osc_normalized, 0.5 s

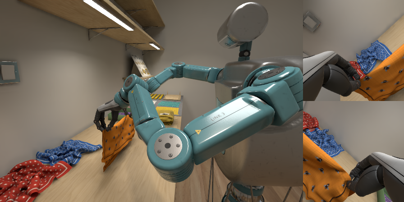R 599 -135 946, 14 1 -99, 99 0 14, 0, tips 16 43 122, 21 56 124, 4 57 124. L 599 134 975, 14 0 -99, -99 0 -14, 0, tips 16 -42 122, 22 -55 124, 4 -57 124. Base. Camera 308 655 1220, 20 -96 -22, -98 -20 1

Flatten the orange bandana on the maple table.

[-0.223, 0.000, -0.258, -0.005, 0.029, 0.008, 1.00, 0.000, 0.000, 0.000, 0.000, 0.000, 0.000, 0.000, 0.000, 0.000, -0.247, -0.001, -0.269, -0.003, 0.036, 0.002, 1.00, 0.000, 0.000, 0.000, 0.000, 0.000, 0.000, 0.000, 0.000, 0.000, 0.000, 0.000, 0.000]
